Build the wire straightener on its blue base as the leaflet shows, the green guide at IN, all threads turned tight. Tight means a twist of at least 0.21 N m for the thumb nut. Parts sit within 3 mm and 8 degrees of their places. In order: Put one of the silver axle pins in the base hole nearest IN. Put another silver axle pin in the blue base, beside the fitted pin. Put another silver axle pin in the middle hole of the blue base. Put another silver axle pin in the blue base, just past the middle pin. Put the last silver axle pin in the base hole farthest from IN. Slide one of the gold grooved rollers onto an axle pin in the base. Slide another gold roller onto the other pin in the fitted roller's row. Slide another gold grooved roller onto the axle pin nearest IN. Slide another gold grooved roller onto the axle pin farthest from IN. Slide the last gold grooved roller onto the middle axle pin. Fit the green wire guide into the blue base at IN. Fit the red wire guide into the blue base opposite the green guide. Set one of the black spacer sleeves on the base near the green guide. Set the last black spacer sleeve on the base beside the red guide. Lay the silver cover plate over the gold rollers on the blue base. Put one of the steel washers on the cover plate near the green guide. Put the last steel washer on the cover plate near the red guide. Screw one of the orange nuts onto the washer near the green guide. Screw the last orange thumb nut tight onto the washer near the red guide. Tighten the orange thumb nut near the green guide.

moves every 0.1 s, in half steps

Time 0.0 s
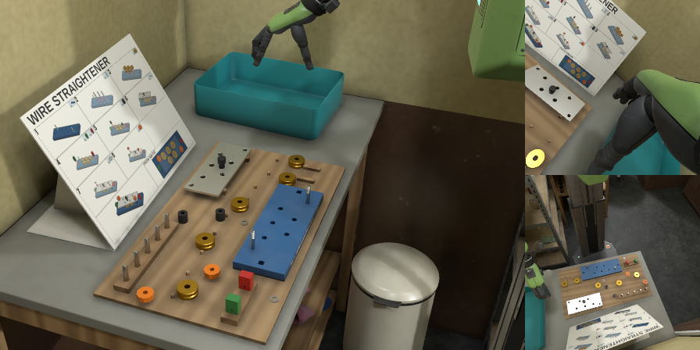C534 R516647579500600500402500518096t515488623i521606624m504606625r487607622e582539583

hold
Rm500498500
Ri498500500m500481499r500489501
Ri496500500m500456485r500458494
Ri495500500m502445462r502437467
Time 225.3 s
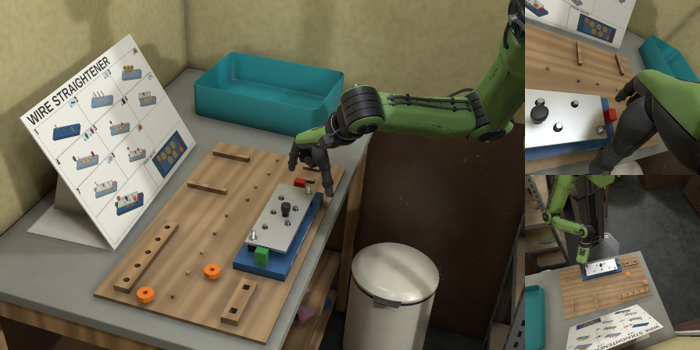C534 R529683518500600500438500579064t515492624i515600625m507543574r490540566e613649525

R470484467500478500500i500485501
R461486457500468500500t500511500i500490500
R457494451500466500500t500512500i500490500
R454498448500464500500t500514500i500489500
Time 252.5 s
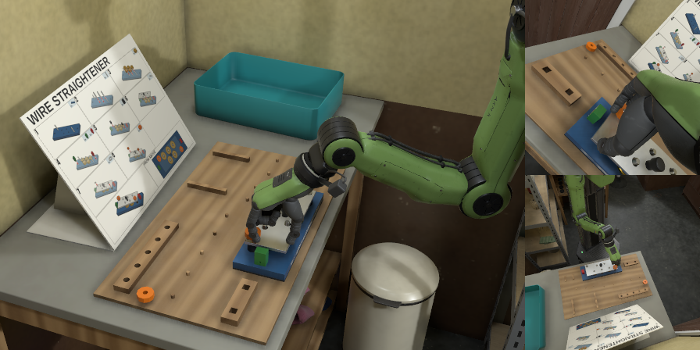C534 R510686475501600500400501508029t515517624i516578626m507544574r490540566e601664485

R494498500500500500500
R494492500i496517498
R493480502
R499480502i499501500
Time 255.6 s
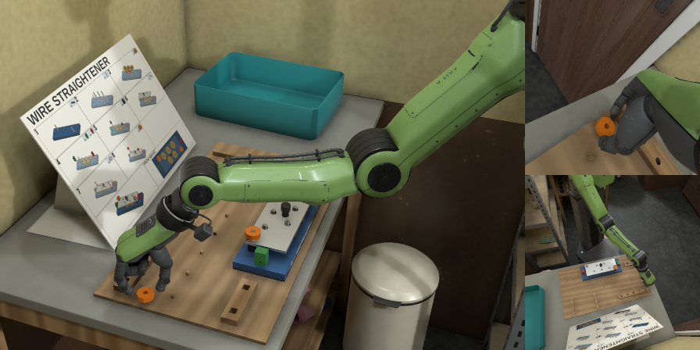C534 R455696452501600500401501485022t515521624i516573625m506544574r490540566e550641467

hold
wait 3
R502506501
R502512501502498501500
R502514501
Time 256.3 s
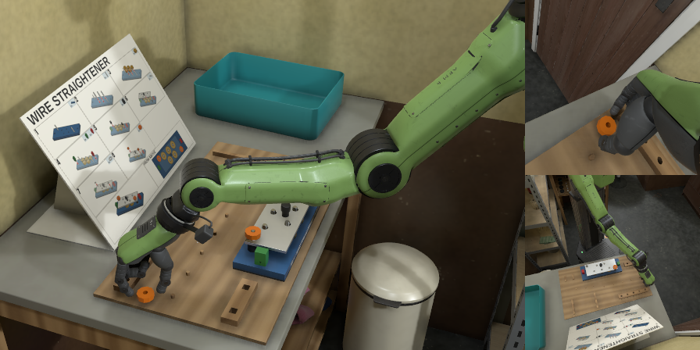C534 R455697452500600500401500485022t515521624i516573625m506544574r490540566e550641467

R500512500
hold
hold
hold
R500500500t500503500i500497500
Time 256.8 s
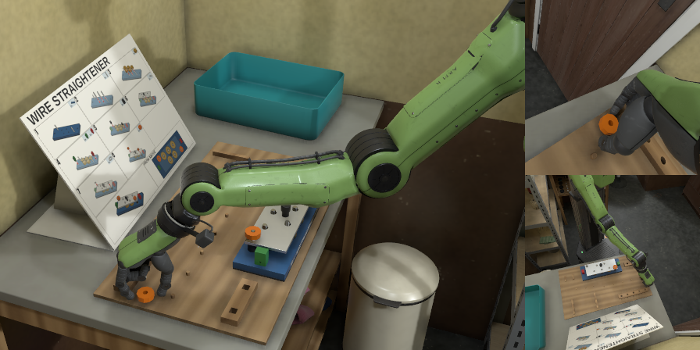C534 R455698452500600500401500484022t515521624i516573625m506544574r490540566e550641467

Rt500504500i500496500
hold
Rt500503500i500496500
Rt499503500i499496500
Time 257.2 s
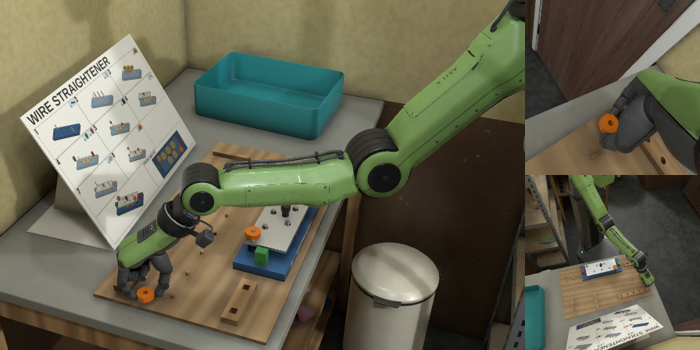C534 R455698452500600500401500484016t515525624i516569625m506544574r490540566e550641467

Ri499496500
Rt500503500i500495500
Rt501501500i501497499
Rt501506499i501494498m500500498r500500498
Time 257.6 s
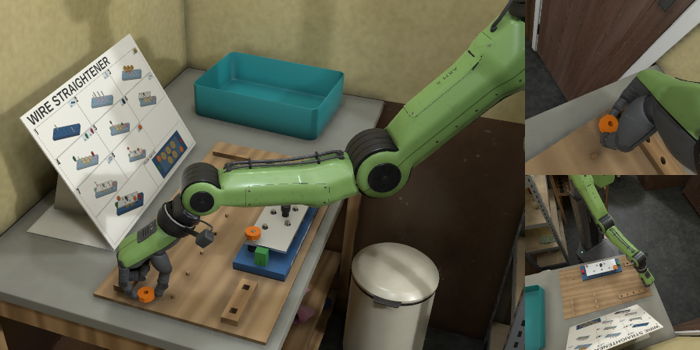C534 R455698452500600500401500484014t515526624i515566625m506544574r490540566e550641467

Rt501510497i501490497m500500497r500500497
Rt501511497m500500497
Ri501490498m500500497r500500497
Rt501510498m500500497r500500497
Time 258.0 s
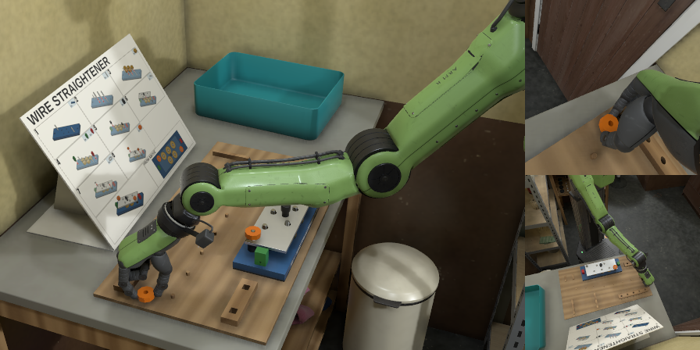C534 R455698452500600500401500484012t515527624i515566625m507544571r490540562e550641467

Rm500500497
Rm500500497r500500497
hold
R505496504500502500500m500500497r500501497
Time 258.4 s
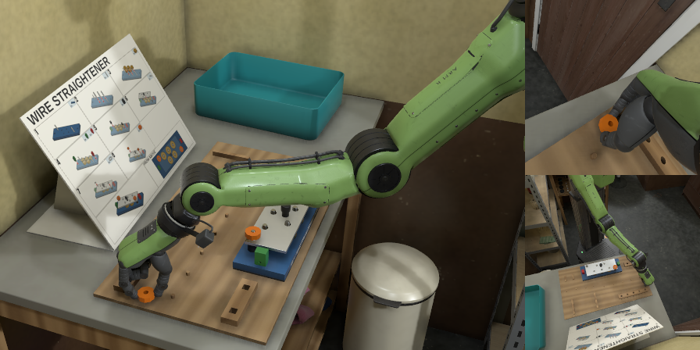C534 R455698452500600500401500484012t515527624i515565625m507544567r490540559e550641467

R518486515500504500500
R535476531500508500500m500500497r500501498
R555472547500512500500
R569472559500516500500
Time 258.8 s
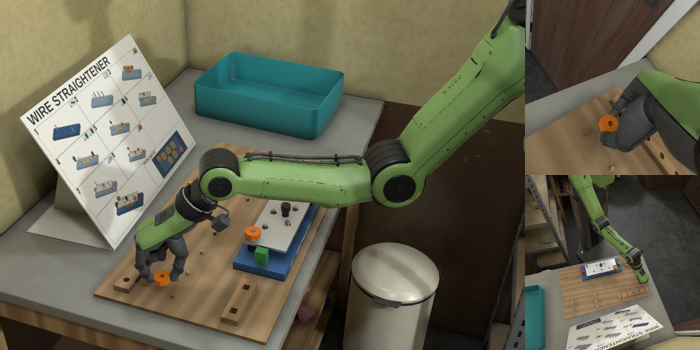C534 R463693459500600500400500491012t515527624i515565625m507544564r490542557e558648470

R577470567500518500500m500501498r500501499
R578470569501520498500
R580468570501524498500
R580470570501526498500
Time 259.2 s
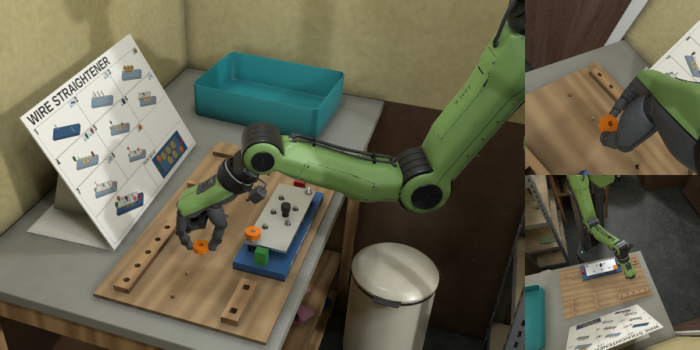C534 R480687473500600500400500506013t515527624i515565625m507545562r490543556e573657479

R579470572501528498500
R579472572501530498500
R581478573501532498500
R583484573501534498500
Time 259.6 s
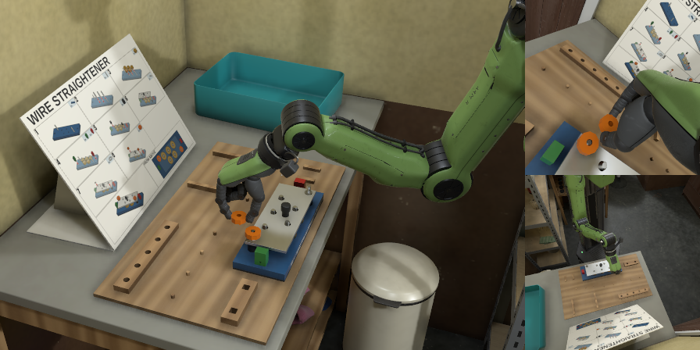C534 R496682488500600500404500527013t515527624i515565625m507545562r490543556e586660492

R580488574501536498500
R579490574500536500500
R574494568500538500500
R571498564501538498500
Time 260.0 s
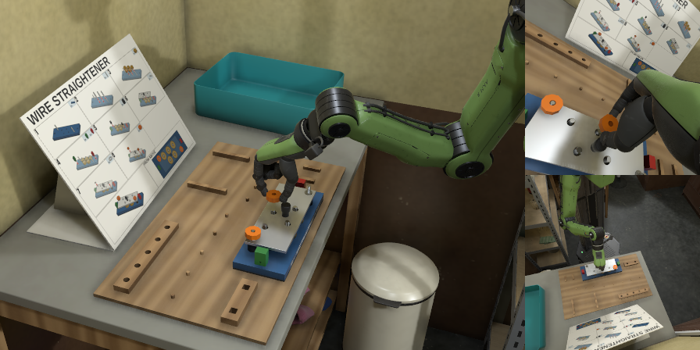C534 R512680502500600499414500551013t515527624i515565625m507545562r490543556e599658507

R568502561501538498500
R564506557501536498500
R559506553501536498500
R552504548501536498500
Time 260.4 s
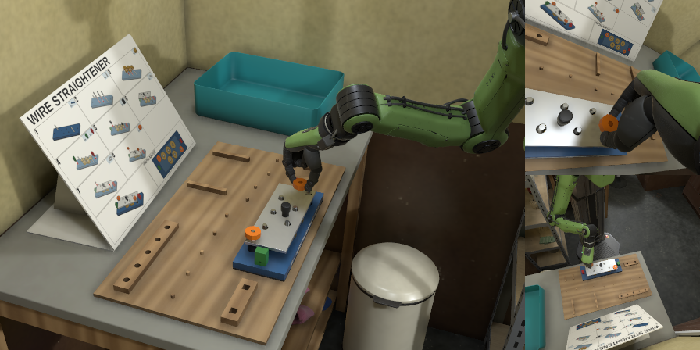C534 R525681514500600500430500572013t515527624i515565625m507545562r490543556e609652520

R546502542500536500500
R536502534500532500500
R521502519
R508500507501506498500
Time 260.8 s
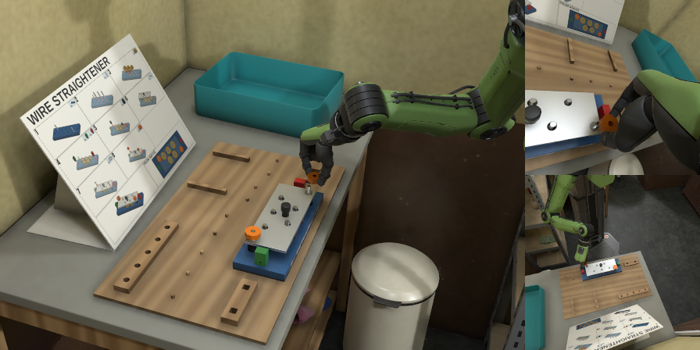C534 R532681519500600500444500583013t515527624i515565625m507545562r490543556e613648526

hold
hold
hold
Rt500510497i502490497r500501500
R496500499500498500500
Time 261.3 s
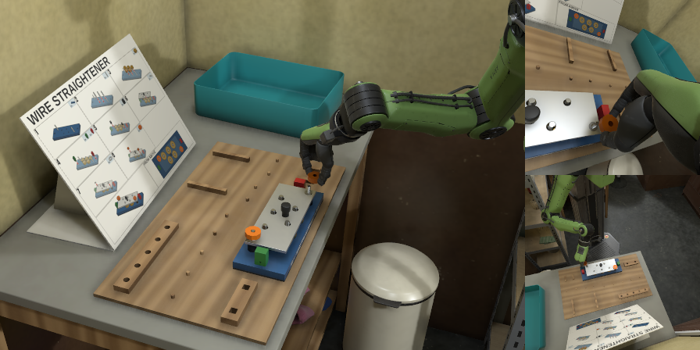C534 R532681519500600500444500583013t515527624i515565625m507545562r490543556e613648526

R493502497500494500500
R491504494500494500500
R491504494500494500500
R491504496500494500500
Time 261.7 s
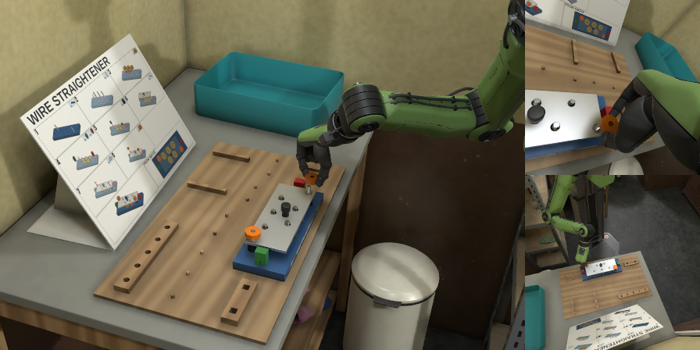C534 R530682518500600500441500581013t514527624i516565625m507545562r490543556e613649526

R491502496500494500500
R495502496500494500500
R499502497
R500504500
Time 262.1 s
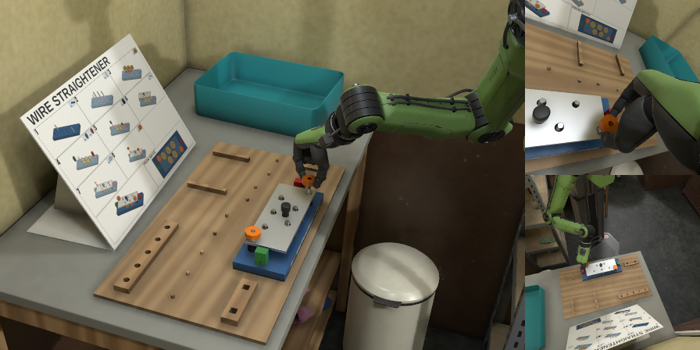C534 R529682518500600500438500579013t514527624i516565625m507545562r490543556e613649525

R500504500500498500500
R500504500
R500504500
R500504500500498500500
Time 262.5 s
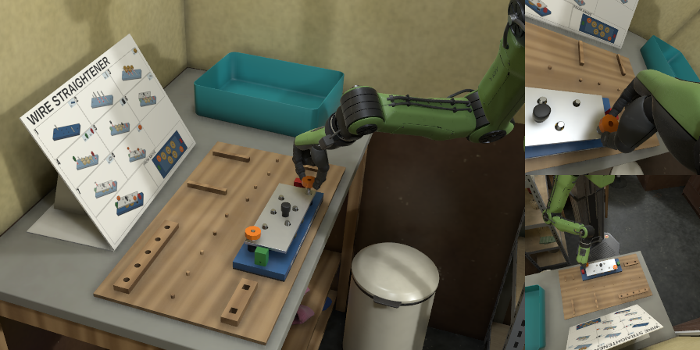C534 R529683518500600500438500578013t514527624i516565625m507545562r490543556e613649525

R500504500t502510498
R500504500500498500500
R500504500
R500504500500498500500
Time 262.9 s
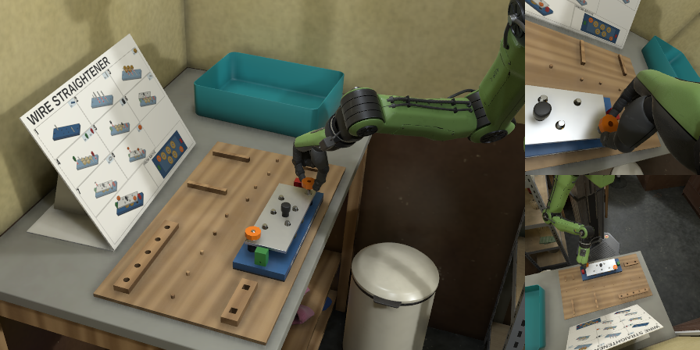C534 R529684518500600500436500577013t515527624i516565625m507545562r490543556e613649525

R500506500
R500506500500496500500
R501506498
R500504500
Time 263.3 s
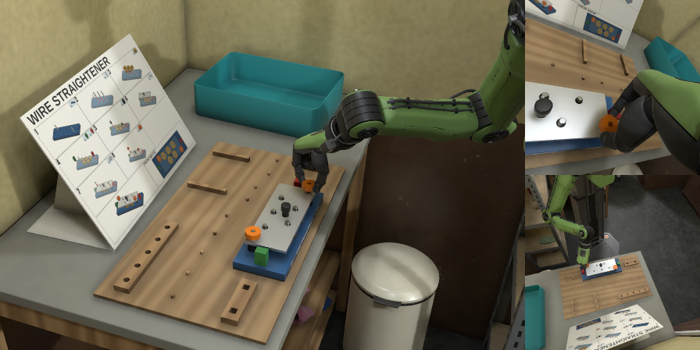C534 R529685518500600500435500576013t515527624i516565625m507545562r490543556e614649525

hold
R500500500
hold
Ri500492498
R501500496500498500500t500505499i500497499
R503498493500496500500t500499500i500501500
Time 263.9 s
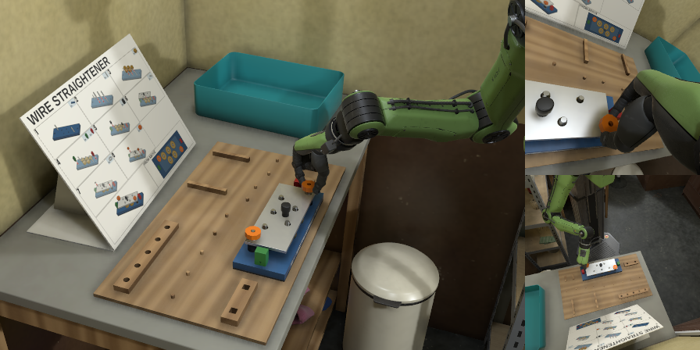C534 R529686518501600500434500575013t515527624i515566625m507545562r490543556e614649525

R506496490500494500500t500498500i501501500
R506496490499494502500t501496500i501501500
R510498491t500495500i501501499
R511498494500498500500t500492500i500504499m500499504r500499503
